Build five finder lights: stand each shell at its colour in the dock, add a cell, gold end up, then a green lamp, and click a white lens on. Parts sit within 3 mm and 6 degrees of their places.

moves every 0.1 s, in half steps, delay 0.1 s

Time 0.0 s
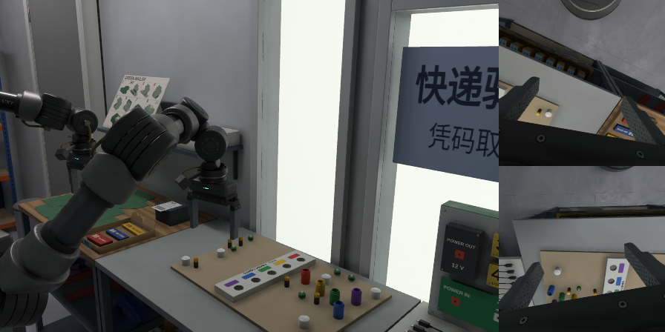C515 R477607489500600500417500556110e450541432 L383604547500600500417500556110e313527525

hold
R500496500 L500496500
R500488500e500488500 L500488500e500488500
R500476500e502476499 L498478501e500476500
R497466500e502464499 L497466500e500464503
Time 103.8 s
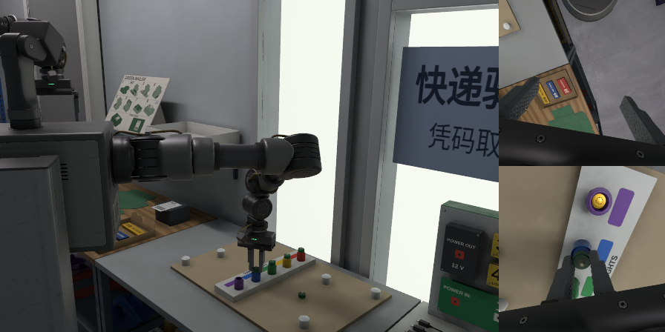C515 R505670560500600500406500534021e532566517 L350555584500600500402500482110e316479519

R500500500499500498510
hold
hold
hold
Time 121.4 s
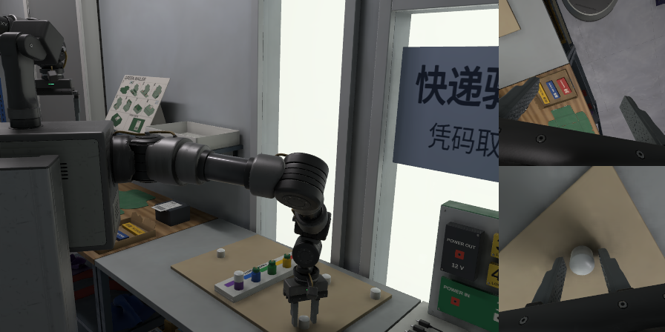C515 R537682507500600500404500473045e526568466 L350555584500600500402500482110e316478519

hold
hold
R498500501500500500474
hold
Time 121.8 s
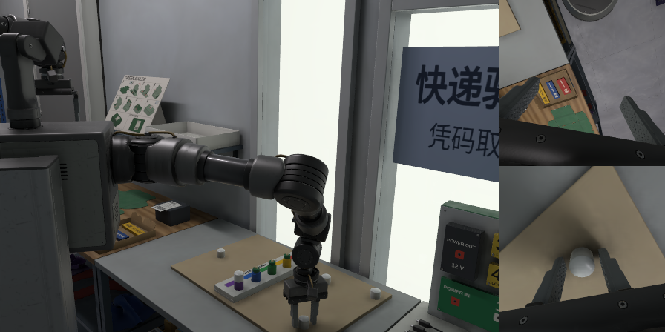C515 R537683507500600500404500473045e526569466 L350555584500600500402500482110e316479519

hold
hold
hold
hold
R498496501
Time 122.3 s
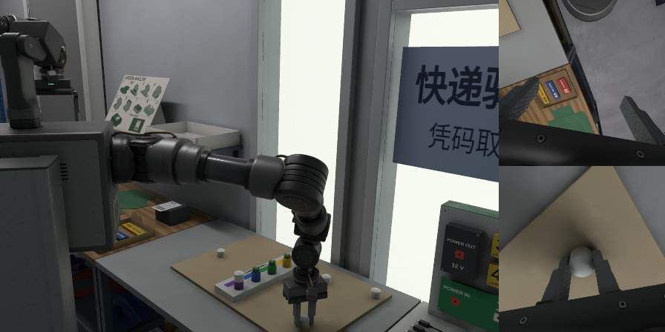C515 R537683507500600500404500473029e526569466 L350555584500600500402500482110e316479519

R492484512
R482470528
R467466554
R456466575e516498544
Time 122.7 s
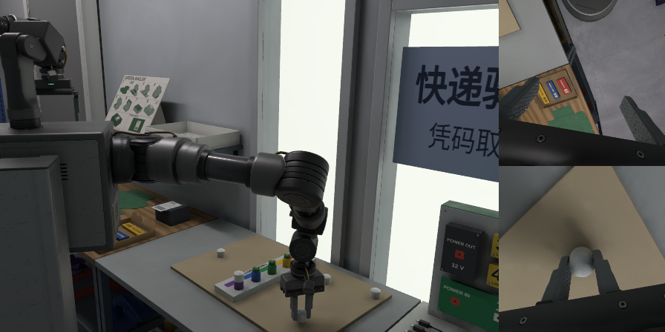C515 R534679511500600500404500473029e526567467 L350555584500600500402500482110e316479519

R449468585
R446468588
R445468589
R446468588e516504581
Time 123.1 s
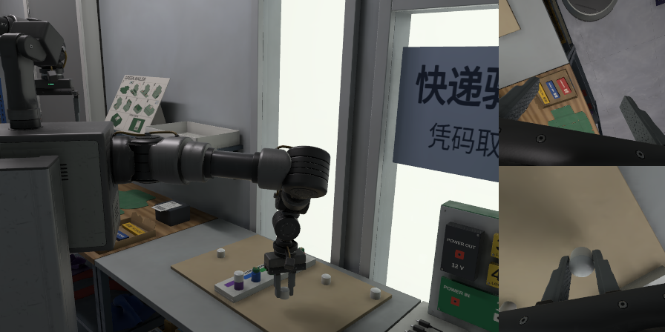C515 R525673527500600500404500473029e530566479 L350555584500600500402500482110e316479519

R447468589e511510587
R447470589
R449474583
R454478573
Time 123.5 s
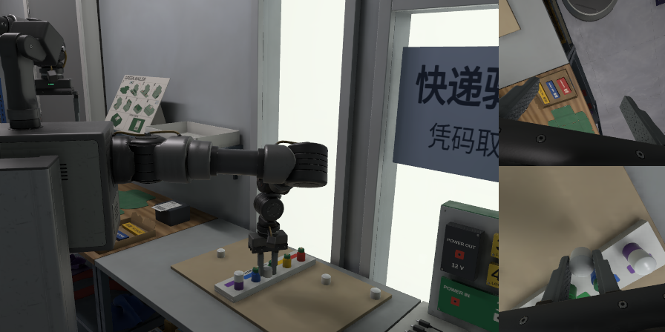C515 R512665549500600500404500473029e533567497 L350555584500600500402500482110e316479519

R466486558
R475494542
R487500522
hold
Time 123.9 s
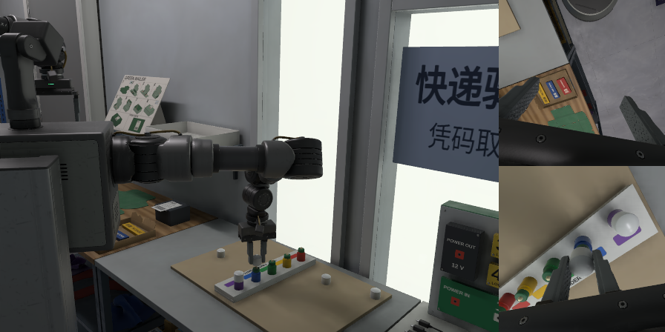C515 R505663560500600500404500473029e532567512 L350555584500600500402500482110e316479519

R499500498
hold
hold
R500506500
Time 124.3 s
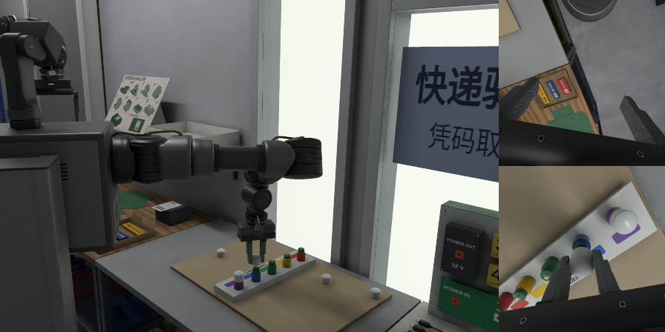C515 R505663560500600500404500473029e532567513 L350555584500600500402500482110e316479519

R500512500
R500518500
R500520500
R500520500
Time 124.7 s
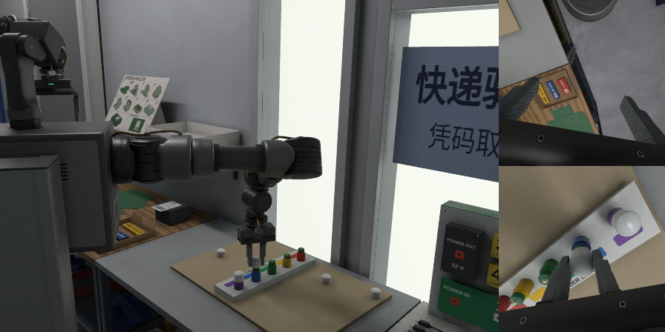C515 R505666560500600500404500473029e532567514 L350555584500600500402500482110e316479519

R500518500
R500516500
R499512498
hold
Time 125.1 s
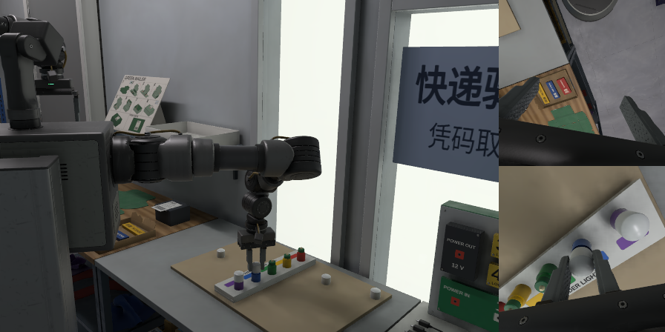C515 R505670560500600500404500473029e532568516 L350555584500600500402500482110e316479519

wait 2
R500500500
hold
R500508500
R500514500
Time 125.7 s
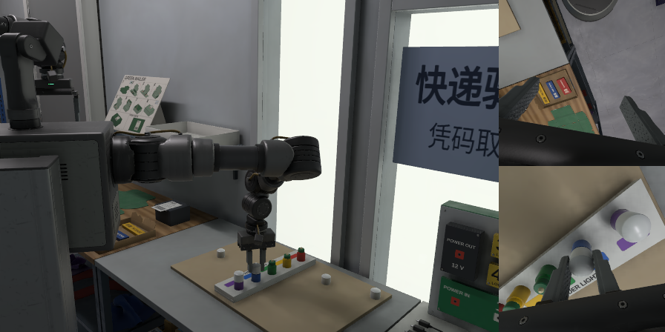C515 R505670560500600500404500473029e532568516 L350555584500600500402500482110e316479519

R500518500
R500524500
R502524499
hold
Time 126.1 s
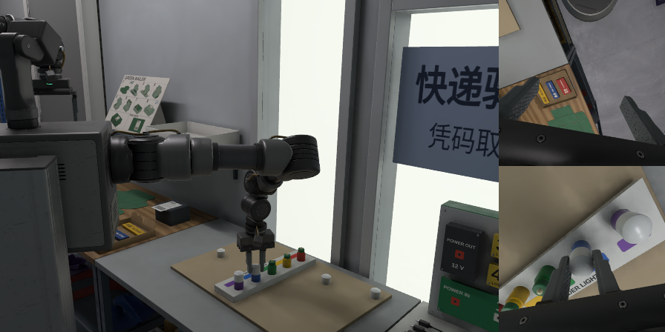C515 R505671560501600500404501473029e532568518 L349555583500600500402500482110e316479519

hold
hold
R502512499
R502502499498500501510
R502500499
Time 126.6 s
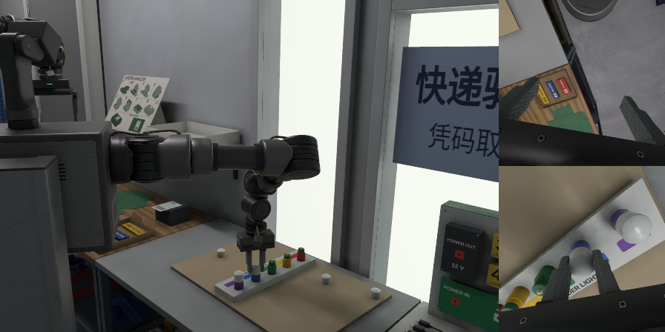C515 R505671560501600500404501473029e532568517 L349555583500600500402500482110e316479519

hold
hold
hold
hold
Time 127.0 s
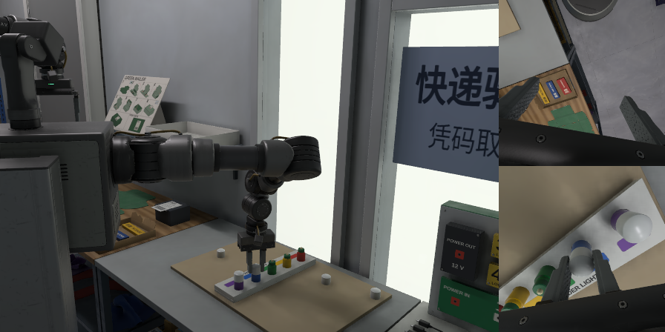C515 R505671560500600500404500473031e532568517 L350555584500600500402500482110e316479519

R501496502
R500478500
R495458504
R484454524
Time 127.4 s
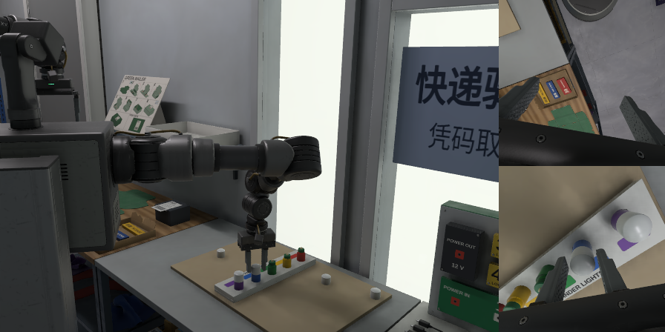C515 R505669560500600500404500473039e532567516 L350555584500600500402500482110e316479519

R472468547500500500505
R461492568
R455512580
R451520587
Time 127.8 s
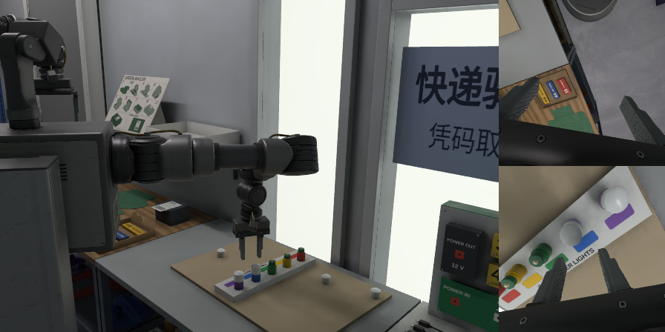C515 R500663569500600500404500473044e530567524 L350555584500600500402500482110e316479519

R451522584e462504601
R449520583e457498597
R452520583
R452520583
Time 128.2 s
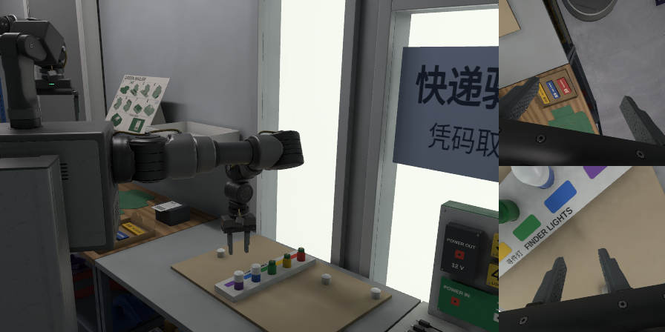C515 R490667587500600500404500473044e522568546 L350555584500600500402500482110e316479519

R451522581
R454520576
R461518568
R469512556
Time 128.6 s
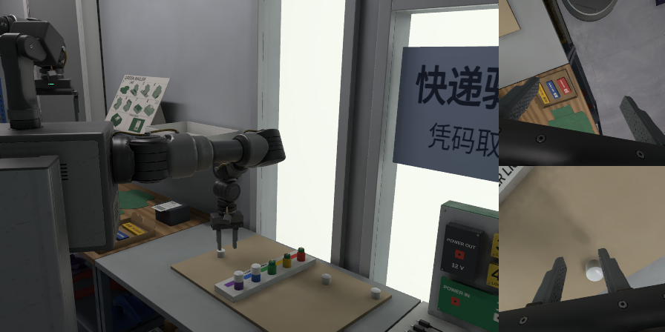C515 R481671602500600499404500473044e511571563 L350555584500600500402500482110e316479519

R476508539
R488506520
R495502507
hold
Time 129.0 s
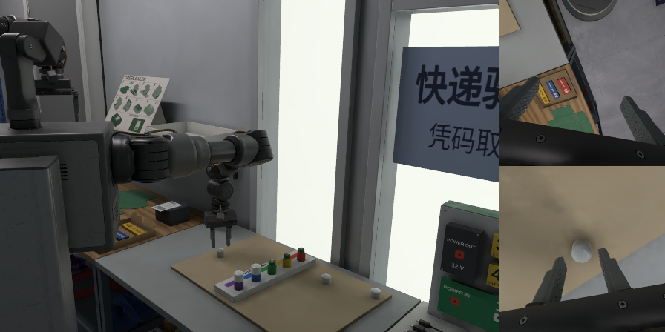C515 R474674613500600500404500473044e503573570 L350555584500600500402500482110e316479519

hold
R502514499
R500530500
R500536500
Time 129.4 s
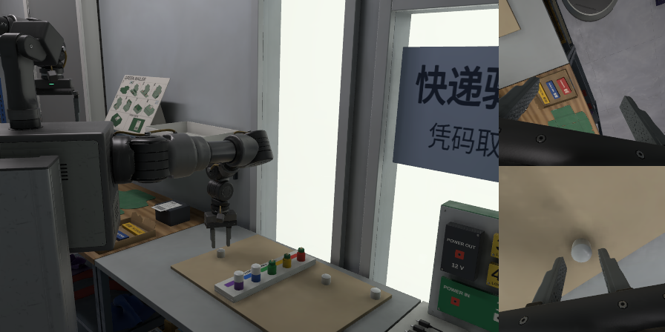C515 R474675613500600500404500473044e503574570 L350555584500600500402500482110e316479519

R500532500e489512509
R500524500
R500514500
R500506497
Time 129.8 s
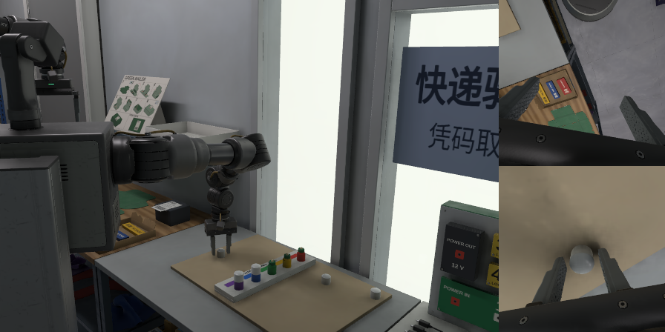C515 R474682613500600500404500473044e501577572 L350555584500600500402500482110e316479519

R499502498
hold
R500500500500500500475
hold
hold
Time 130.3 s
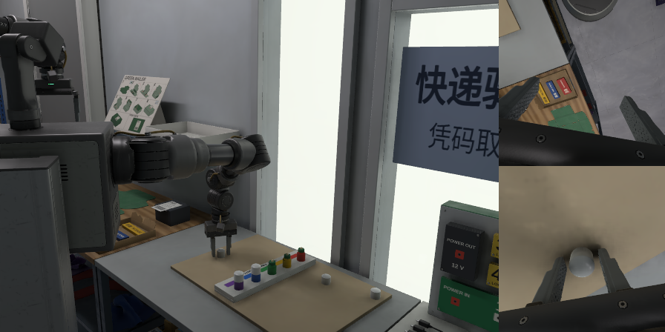C515 R474683613500600500404500473044e501577572 L350555584500600500402500482110e316479519

hold
hold
hold
R502496499
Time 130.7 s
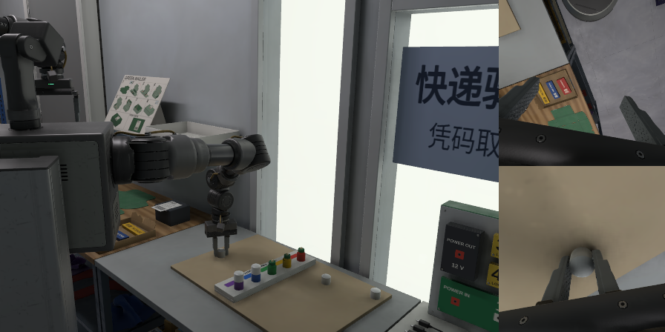C515 R475683613500600500404500473029e501577572 L350555584500600500402500482110e316479519

R509484489
R523470478
R546466458
R563466441
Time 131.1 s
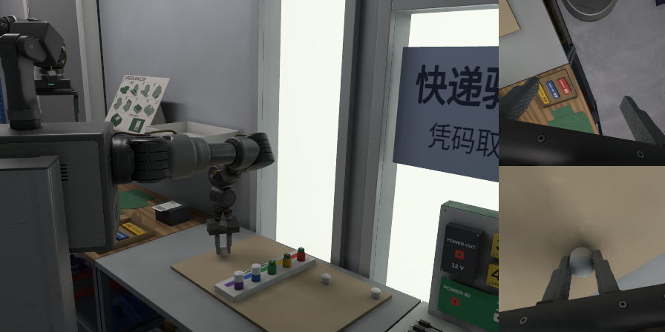C515 R478679610500600500404500473029e504575569 L350555584500600500402500482110e316479519

R571468432
R574466429
R573468432
R575468431
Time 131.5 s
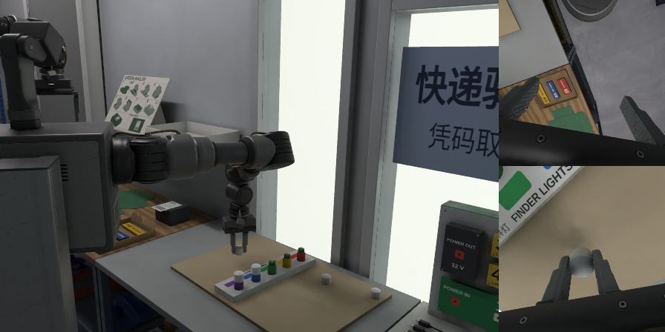C515 R491673597500600500404500473029e518571553 L350555584500600500402500482110e316479519

R573468432
R572470431
R568472434
R561478442
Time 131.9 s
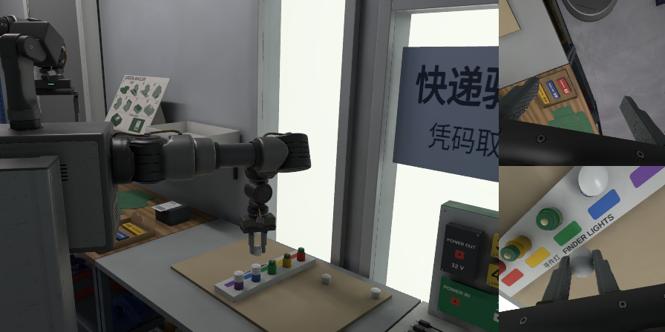C515 R509665581500600500404500473029e528568533 L350555584500600500402500482110e316479519

R550488454
R535496467
R518500482
hold
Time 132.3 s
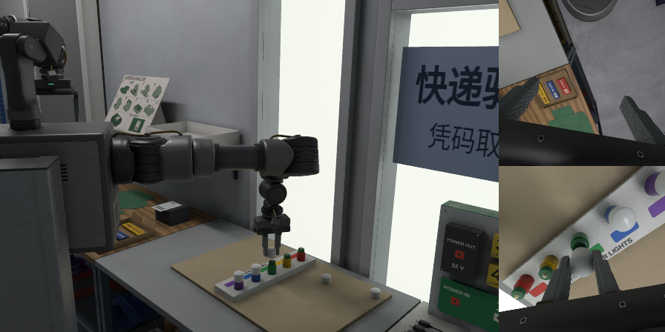C515 R518663572500600500404500473029e531567520 L350555584500600500402500482110e316479519

hold
hold
R500504500
R499512498
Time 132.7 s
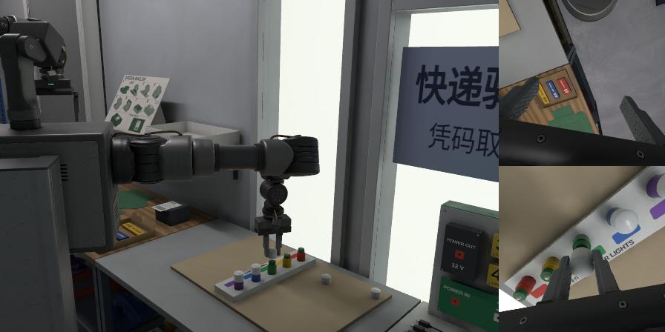C515 R519663572500600500404500473029e531567519 L350555584500600500402500482110e316479519

R499518498
R500520500
R500520500
R498518501
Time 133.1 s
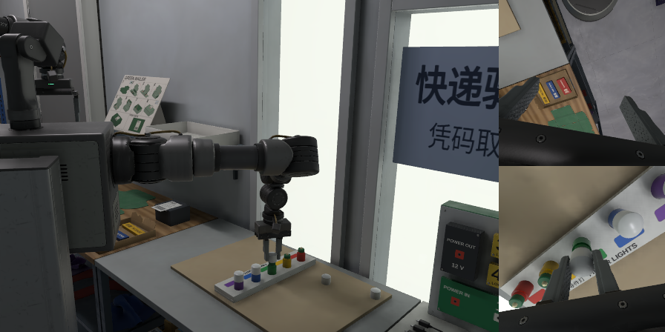C515 R519667572500600500404500473029e531568520 L350555584500600500402500482110e316479519

R500516500
R500512500
R500506500
hold
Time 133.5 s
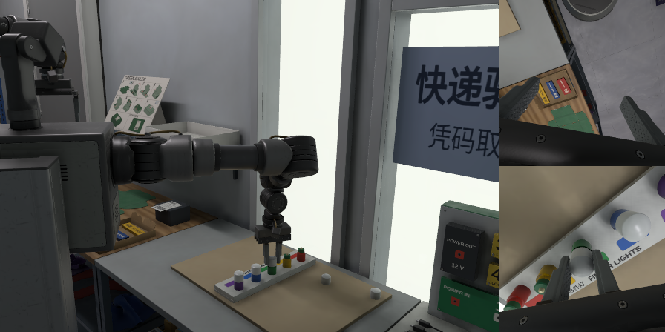C515 R519670572500600500404500473029e531568522 L350555584500600500402500482110e316479519

hold
R499506498
R499514498
R500518500
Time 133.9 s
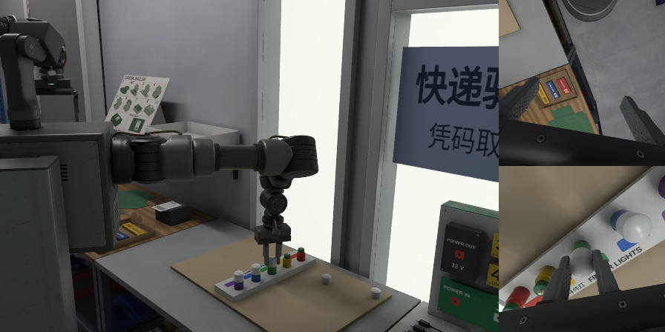C515 R519671572500600500404500473029e531568522 L350555584500600500402500482110e316479519

R500524500
hold
hold
hold
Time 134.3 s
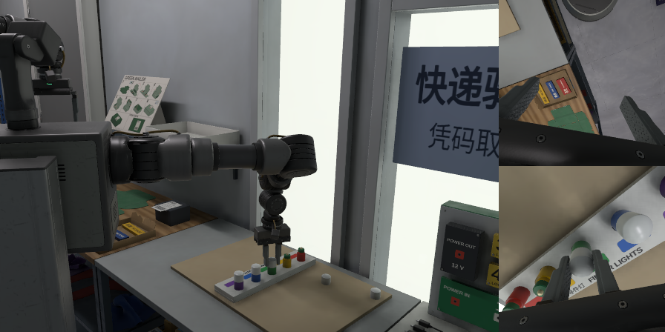C515 R519671572501600500404501473029e531568523 L349555583500600500402500482110e316479519

R500512500
R500502500501500502511
R500500500
R500500500
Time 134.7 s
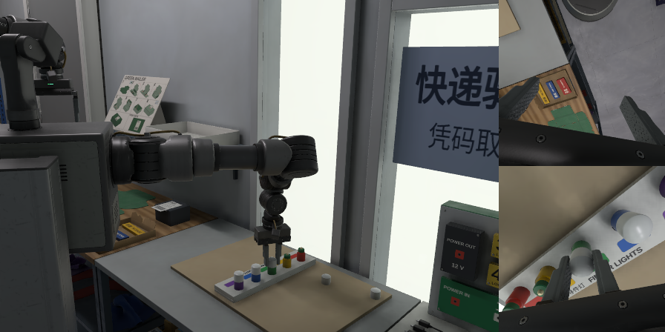C515 R519671572500600500404500473031e531568522 L350555584500600500402500482110e316479519

hold
R497492500
R497472500
R504450499
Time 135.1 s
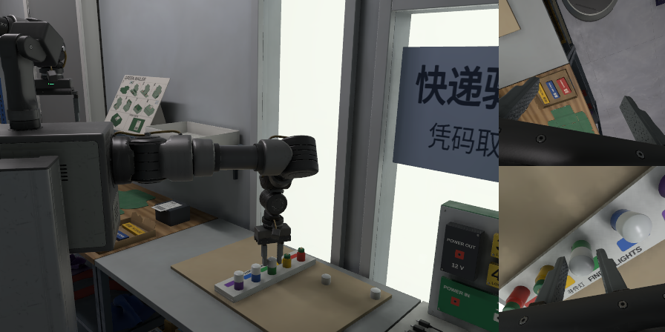C515 R519670572500600501404500473040e531568522 L350555584500600500402500482110e316479519

R530440495
R558450490497500500505
R583486487e503506476 Le500498500
R598522485500500500500
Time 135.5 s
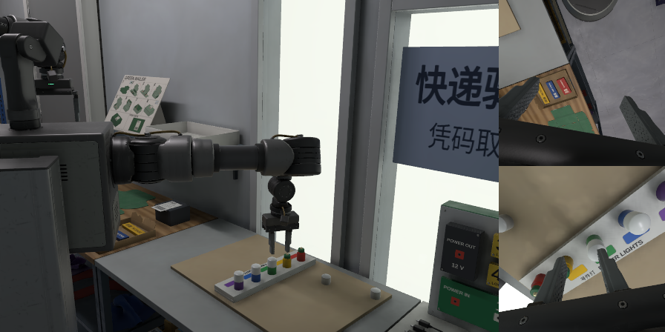C515 R527659571500600500404500473045e532567516 L350555584500600500402500482110e316479519

R603542486
R606548483
R596546486
R586540487
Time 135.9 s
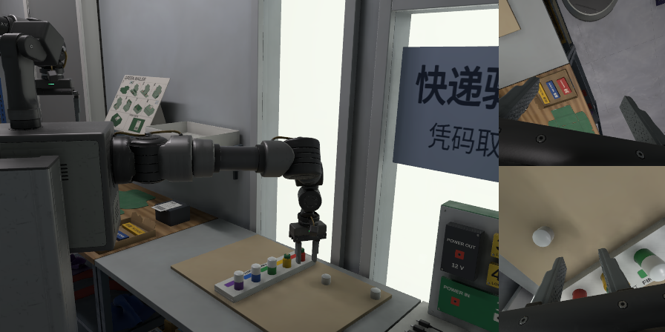C515 R546667568499600500404499473045e532568516 L350555584500600500402500482110e316479519

R570532490
R552522493
R527512495
hold
